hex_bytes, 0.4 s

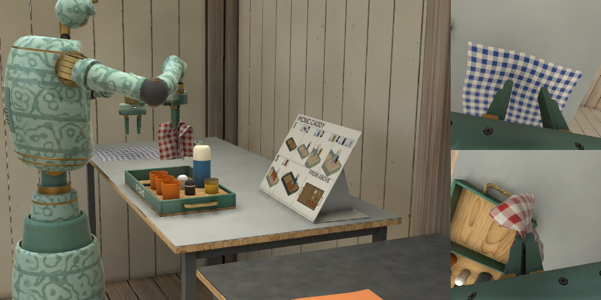R -185 347 2328, 1 100 0, 41 0 91, 3. L -400 435 2705, -1 100 -1, -92 -1 -38, 39. Base. Camera 556, 0 19 98, 100 0 0

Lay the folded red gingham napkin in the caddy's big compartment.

6186948067FE806B5BFF0800800800800800800A48800800800
